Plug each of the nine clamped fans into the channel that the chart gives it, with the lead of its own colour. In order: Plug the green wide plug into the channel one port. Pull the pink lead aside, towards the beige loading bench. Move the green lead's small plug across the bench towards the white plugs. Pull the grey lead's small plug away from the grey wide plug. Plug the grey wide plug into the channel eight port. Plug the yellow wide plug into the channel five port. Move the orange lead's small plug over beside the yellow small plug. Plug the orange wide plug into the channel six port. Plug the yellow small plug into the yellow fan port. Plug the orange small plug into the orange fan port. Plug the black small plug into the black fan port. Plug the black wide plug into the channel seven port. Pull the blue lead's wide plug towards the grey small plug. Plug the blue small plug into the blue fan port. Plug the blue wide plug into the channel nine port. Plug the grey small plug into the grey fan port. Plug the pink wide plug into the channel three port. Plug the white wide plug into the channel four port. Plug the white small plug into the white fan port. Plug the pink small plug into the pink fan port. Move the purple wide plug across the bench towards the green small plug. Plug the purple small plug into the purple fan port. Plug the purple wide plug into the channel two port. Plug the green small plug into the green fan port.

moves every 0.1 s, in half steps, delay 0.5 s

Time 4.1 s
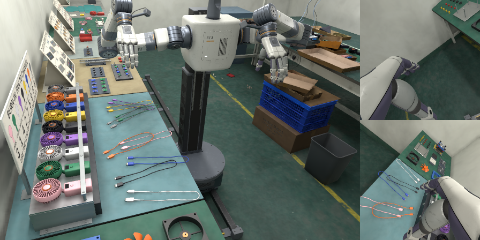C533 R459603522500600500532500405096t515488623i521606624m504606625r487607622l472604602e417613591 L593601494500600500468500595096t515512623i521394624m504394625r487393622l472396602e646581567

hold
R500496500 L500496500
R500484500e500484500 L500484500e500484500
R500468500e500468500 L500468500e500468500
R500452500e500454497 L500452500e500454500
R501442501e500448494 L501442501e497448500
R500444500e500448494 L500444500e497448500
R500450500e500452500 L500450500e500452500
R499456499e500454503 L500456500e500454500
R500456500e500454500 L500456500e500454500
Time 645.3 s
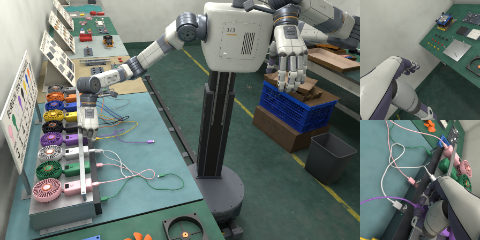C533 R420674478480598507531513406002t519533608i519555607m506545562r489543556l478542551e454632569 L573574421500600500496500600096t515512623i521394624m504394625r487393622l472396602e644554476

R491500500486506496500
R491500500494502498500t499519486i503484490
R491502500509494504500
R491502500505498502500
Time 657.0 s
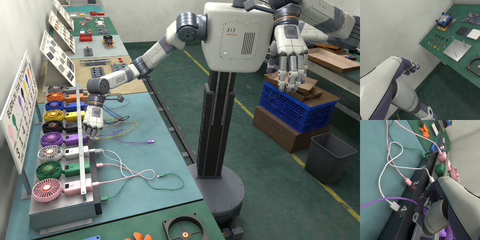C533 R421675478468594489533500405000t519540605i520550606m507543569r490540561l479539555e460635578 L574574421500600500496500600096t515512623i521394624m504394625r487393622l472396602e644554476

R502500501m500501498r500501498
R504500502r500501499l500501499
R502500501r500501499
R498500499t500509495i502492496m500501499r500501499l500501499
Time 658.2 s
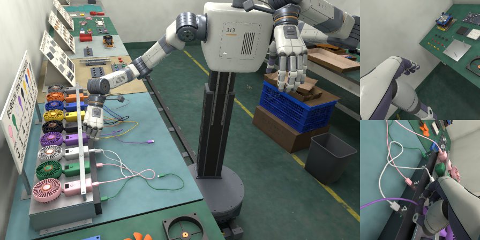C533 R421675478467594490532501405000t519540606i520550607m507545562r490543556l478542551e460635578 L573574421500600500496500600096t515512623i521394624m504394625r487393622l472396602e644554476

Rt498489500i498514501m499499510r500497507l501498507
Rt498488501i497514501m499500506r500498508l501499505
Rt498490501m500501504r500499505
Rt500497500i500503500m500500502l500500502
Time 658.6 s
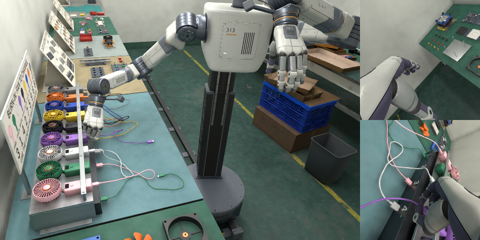C533 R421675478467594490532501405000t519540606i519550607m507545562r490543556l478542551e460635578 L573574421500600500496500600096t515512623i521394624m504394625r487393622l472396602e644554476

Rm500500502r500500501
Rt500501500r500500501l500500502
Rt500501500m500500502
R507492499t500502500i500498500
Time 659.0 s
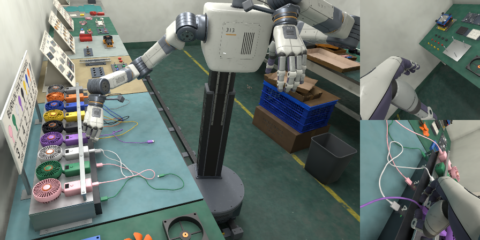C533 R421675478467594490532501405009t517530606i518564608m506544571r490540564l479539557e460635578 L573574421500600500496500600096t515512623i521394624m504394625r487393622l472396602e644554476

R519476495t500505498i500495498m500499499r500500498l501500499
R531466483t500502499i500498499m500499500r501500500l501500500
R539468465t500499501i500501501r500500501
R539478445t500498501m500500501r500500501
R531488435
R521500433
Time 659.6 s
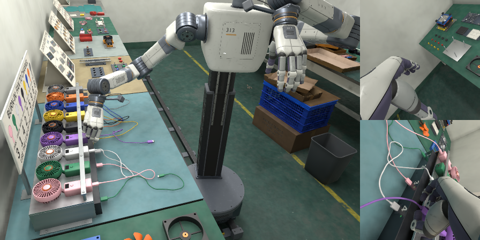C533 R421675478467594490532501405010t517529606i518565608m506544574r490540566l478539559e460635578 L573574421500600500496500600096t515512623i521394624m504394625r487393622l472396602e644554476

R510510432
R501522442
R491532461
R489532480
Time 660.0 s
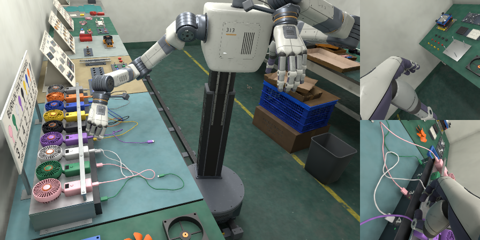C533 R429669471467594490532501405008t517530606i518564608m506543574r490540566l479539559e458635573 L573574421500600500496500600096t515512623i521394624m504394625r487393622l472396602e644554476

R492520494
R498506499
hold
hold
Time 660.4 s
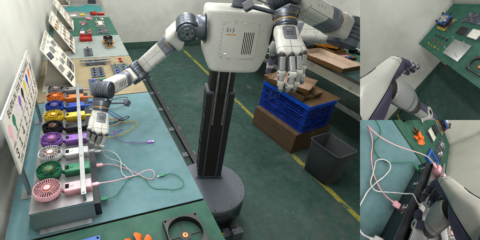C533 R430671459467594490532501405009t517530606i518564608m506543574r490540566l479539559e457635564 L573574421500600500496500600096t515512623i521394624m504394625r487393622l472396602e644554476

hold
hold
R499500502501500494500
R499498502502500490500t500505500i500495500
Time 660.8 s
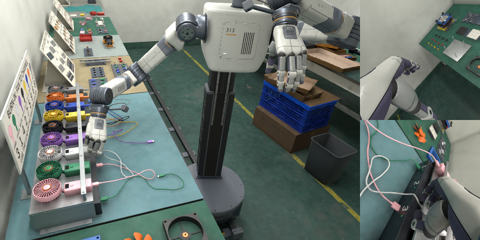C533 R429675457467594490532501405009t517530606i518564608m506543574r490540566l479539559e457636562 L573574421500600500496500600096t515512623i521394624m504394625r487393622l472396602e644554476

R497498501
R498500499502500496500i501495500
R500500500i501494500
Rt500501500
Rt500502500i500494500
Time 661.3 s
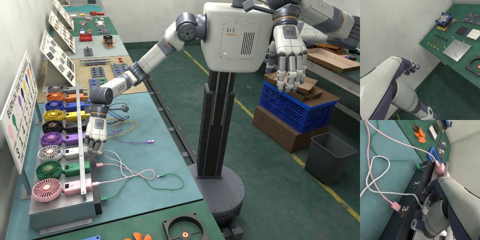C533 R429675457468594490532500405009t517530606i518564608m506543574r490540566l479539559e457636562 L573574421500600500496500600096t515512623i521394624m504394625r487393622l472396602e644554476

Rt500503500i500494499
Rt500503500i501494499
Rt500503500i501495498
R496502498498500505500t500504500i501495498
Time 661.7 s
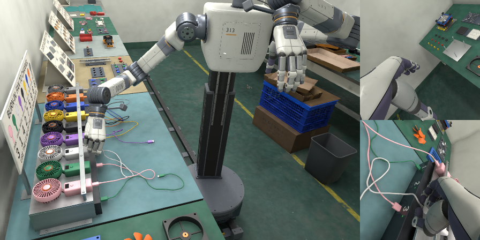C533 R429675457472596491532500405001t517535606i519558608m506543574r490540566l479539559e456635561 L573574421500600500496500600096t515512623i521394624m504394625r487393622l472396602e644554476

R491504496498500510500t500505500
R489506495504498511500i500499499
R487504494509500508500t500503498i501496497
R485502494497500501500t501507495i502492494m500500497r500500497l500500498
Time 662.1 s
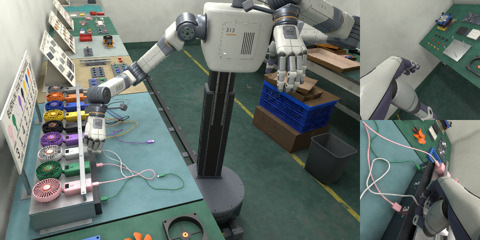C533 R429675457472596491532500405000t518537607i519552609m506543574r490540566l479539559e456635561 L573574421500600500496500600096t515512623i521394624m504394625r487393622l472396602e644554476

R485502495481500494500t501511493i503488492
R484502497485500495500i502489493m500500497r500500497l500500497
R483502499502502501500m500500497r500500497
Rm500500497r500500497l501501498
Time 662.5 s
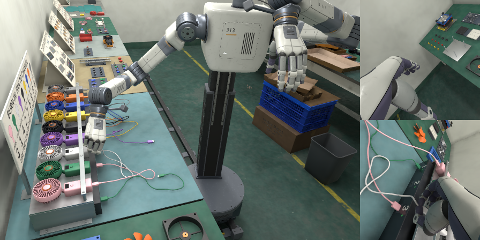C533 R429675457468594491532502405000t518539607i519551609m506543574r490540566l479539559e456636561 L573573421500600500496500600096t515512623i521394624m504394625r487393622l472396602e644554476

R485502495505500502500m500500497r500500497l501501498
Rm500500497r500500497l500501498
Rm500500497l500500498
Rm500500497r500501497l500500498
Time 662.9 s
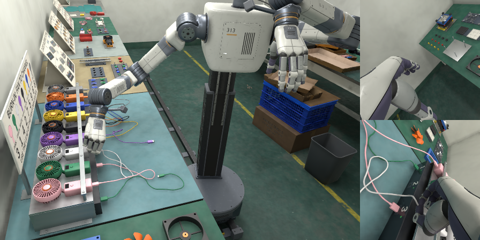C533 R428676456469594485533496406000t519540605i520549606m506543571r490540563l479539557e457636562 L574574421500600500496500600096t515512623i521394624m504394625r487393622l472396602e644554476

R487502499l500501498
R496500498m500501498
R501500498r499501499l500501499
R504500500m500501499
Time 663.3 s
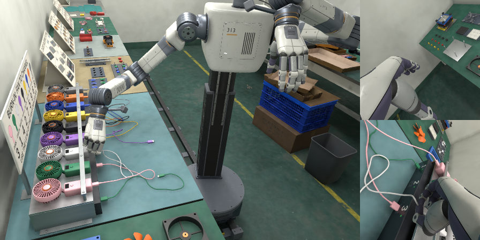C533 R428675456467594489532500405000t519540605i520549606m507543567r490540559l479541554e456636561 L574574421500600500496500600096t515512623i521394624m504394625r487393622l472396602e644554476

R502502501m500501499r499502499
R496502500
R493502501t500507496i501493496
R494500499t499504498i500495498
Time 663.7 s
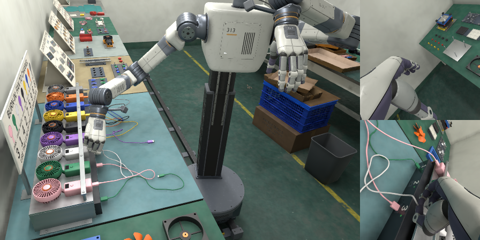C533 R428675456467594489532500405000t519540606i520549606m507544564r491541557l479541552e456636561 L574574421500600500496500600096t515512623i521394624m504394625r487393622l472396602e644554476

Rt500505497i501494497
R494500499t499507497
Rt500508496i502493496
hold
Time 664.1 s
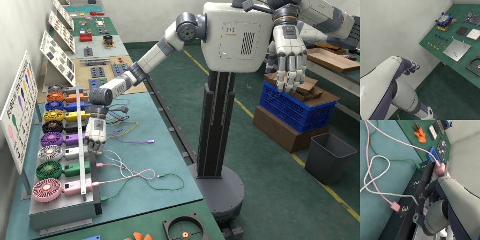C533 R428676456467594489532500405000t519540606i520549607m506545563r490543556l478542551e457636561 L573574421500600500496500600096t515512623i521394624m504394625r487393622l472396602e644554476

R498500499t500504497i501498498m500500502r500499502l500499501
Rt499496499i499508500m500499507r500499503l501497503
R500502500t499490501i498515501m500497508r500498508l501498507
Rt499488502i498515502m500499508r500499505
R501500498t498490502m500500505l500500504
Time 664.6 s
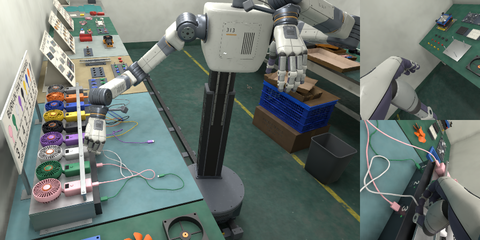C533 R428676456468594489532500405000t519540606i520549607m507545562r490543556l478542551e456636561 L573574421500600500496500600096t515512623i521394624m504394625r487393622l472396602e644554476

Rt499496500i499503500m500501503r500500502
Rt500500499l500500501
Ri500499500r500500502
Rt500501500r500500502
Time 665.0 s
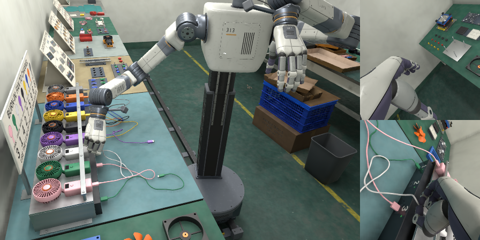C533 R428676456467594489532500405000t519536605i519557607m507543569r490541560l479539555e456636561 L573574421500600500496500600096t515512623i521394624m504394625r487393622l472396602e644554476

R508490506t500497500i500503500e507504505
R527470514
R548458525501492498500
R562458533502476496500
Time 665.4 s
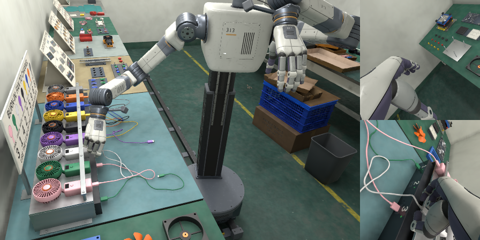C533 R428676456467594489532500405011t517528606i517566608m507544574r490541564l478539559e456636561 L573574421500600500496500600096t515512623i521394624m504394625r487393622l472396602e644554476

R566468540502464495500
R564478539502458495500
R555488535504458495500
R543494527504458495500
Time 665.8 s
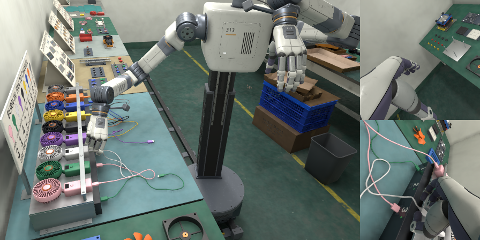C533 R431672458467594489532500405015t518526606i517568608m507544574r490541566l478539559e457636562 L573574420500600500496500600096t515512623i521394624m504394625r487393622l472396602e644554476

R532496523504458495500
R528500521504458495500
R528502521503458497500
R530504522503458497500
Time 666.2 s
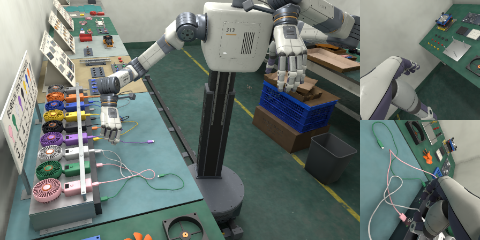C533 R444667465473595483553500415015t518525606i517569608m507544574r490541566l478539559e456633570 L573574421500600500496500600096t515512623i521394624m504394625r487393622l472396602e645554476

R529504524503458497500
R529504524503458497500
R527504523503458497500
R525504522503458497500
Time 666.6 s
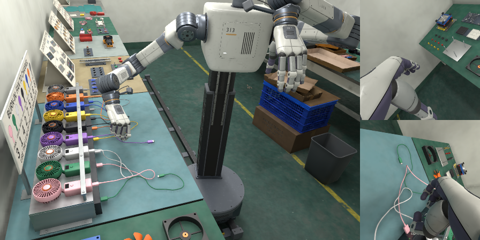C533 R451666469480596479574501433015t518525606i517569608m507544574r490541566l478539559e453629572 L573574421500600500496500600096t515512623i521394624m504394625r487393622l472396602e645554476

R524506521503458497500
R522506520505458498500
R520506520504458500500
R518506519504460500500
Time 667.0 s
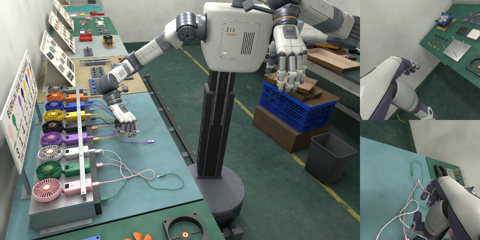C533 R457667473488596477590501456015t518525606i517569608m507544574r490541566l478539559e451627572 L573574421500600500496500600096t515512623i521394624m504394625r487393622l472396602e645554476

R517508521504460500500
R517508521504458500500
R517508521504458500500
R515508520504458502500
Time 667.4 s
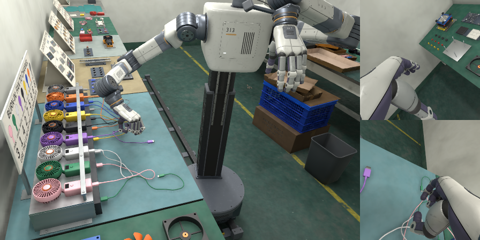C533 R462668478496597477599500483015t518525606i517569608m507544574r490541566l478539559e448624569 L573574421500600500496500600096t515512623i521394624m504394625r487393622l472396602e644554476

R515508520504458502500
R514508519504458502500
R514508519504460500500
R511508520504458500500
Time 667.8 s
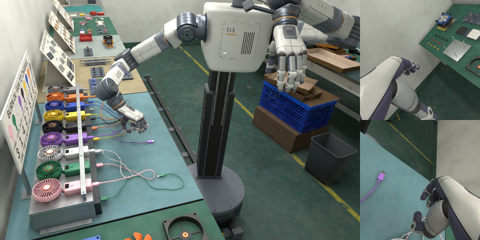C533 R465669481502598479599501511015t518525606i517569608m507544574r490541566l478539559e445621566 L573574421500600500496500600096t515512623i521394624m504394625r487393622l472396602e644554476

R512510518503458499500
R514510519502458501500
R513510521502458501500
R513510521501458503500e484474476
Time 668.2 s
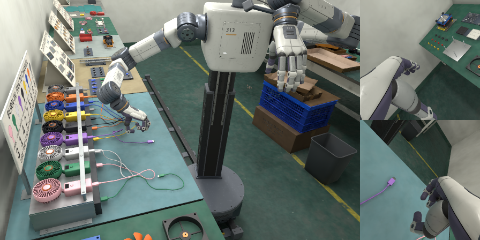C533 R468671485506598482593501538015t518525606i517569608m507544574r490541566l478539559e443619561 L573574421500600500496500600096t515512623i521394624m504394625r487393622l472396602e644554476

R511510520501460503500e483470475
R510510517501460503500e485472474
R508510517502458501500e490478472
R506510516502458501500e492482473
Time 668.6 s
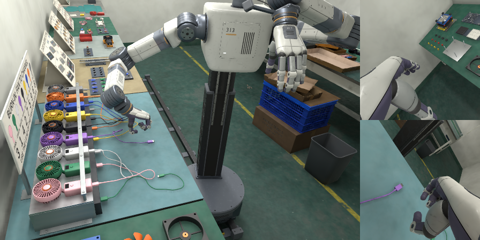C533 R471673489511598486579500562015t518525606i517569608m507544574r490541566l478539559e442617557 L573574421500600500496500600096t515512623i521394624m504394625r487393622l472396602e644554476

R506510516502458501500e496488474
R506508516501458503500e496490474
R506508516501458503500e497490477
R508512517502458501500e500496480
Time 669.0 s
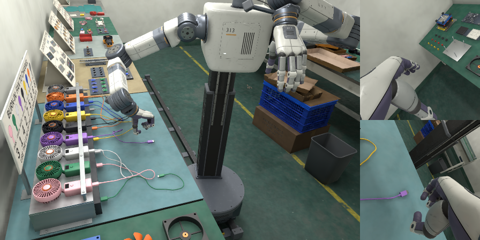C533 R473675493512599490559501581015t518525606i517569608m507544574r490541566l478539559e439612553 L573574421500600500496500600096t515512623i521394624m504394625r487393622l472396602e644554476

R507514518502460501500e499494482
R508516521500460500500e500496485
R505516519500458500500e499496487
R505516519500458500500e499494487
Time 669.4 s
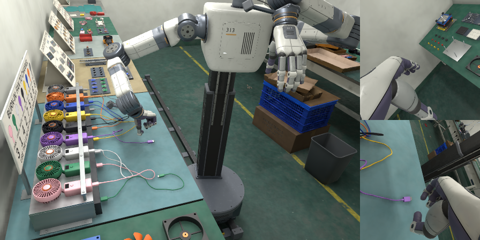C533 R474676496513599494534501594015t518525606i517569608m507544574r490541566l478539559e438609548 L573574421500600500496500600096t515512623i521394624m504394625r487393622l472396602e644554476

R503512514500466500500e499494487
R503506508500482500500
hold
hold
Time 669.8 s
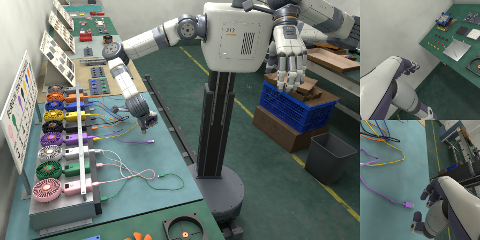C533 R475679500514599499507500600015t518525606i517569608m507544574r490541566l478539559e437608544 L573574421500600500496500600096t515512623i521394624m504394625r487393622l472396602e644554476

hold
R501518503500500500500t500502500i500498499
R504536506500498500500t500504499i501496498m500500498r500500498l501500499
R505552509500496500500t500501500i500499500m500500501r500499500l501500501
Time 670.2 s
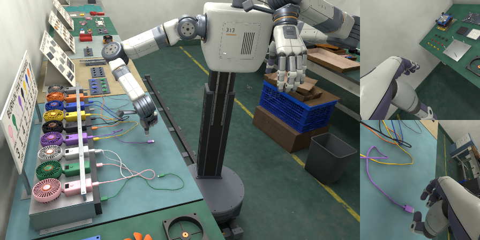C533 R476681503514599501488500599015t518525606i517569608m507544574r490541566l478539559e437607542 L573574421500600500496500600096t515512623i521394624m504394625r487393622l472396602e644554476

R505556509500496500500
R505558509r500500501
R507554509500498500500
R506546507
R505534504
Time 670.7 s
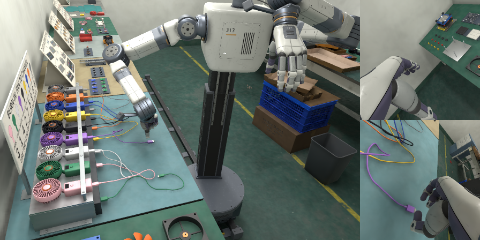C533 R476685503514599502487500599012t518528606i518566606m507544573r490540565l479539559e438609542 L573574421500600500496500600096t515512623i521394624m504394625r487393622l472396602e644554476

R504520502
hold
hold
R501506498500500500500t499499501i499501502
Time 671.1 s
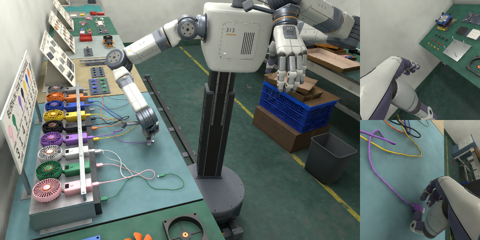C533 R477696505514599502486500599013t518527606i517567607m507544575r490540566l479539560e441615542 L573574421500600500496500600096t515512623i521394624m504394625r487393622l472396602e644554476

hold
Rt500504501i500497502
hold
Rt500504500i500496501
Rt500504500i500496501
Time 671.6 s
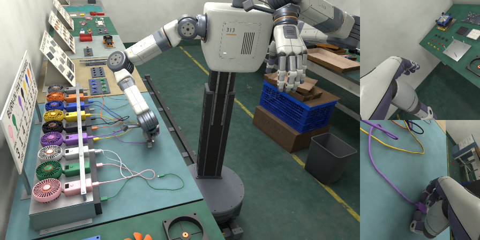C533 R478699505514599502485500599013t517527606i517567606m507544575r490540566l479539560e442617542 L573574421500600500496500600096t515512623i521394624m504394625r487393622l472396602e644554476

Ri500496501
Rt500499500i500496501
Rt500497500i500496501
Ri500496501
Rt500499500i500500501
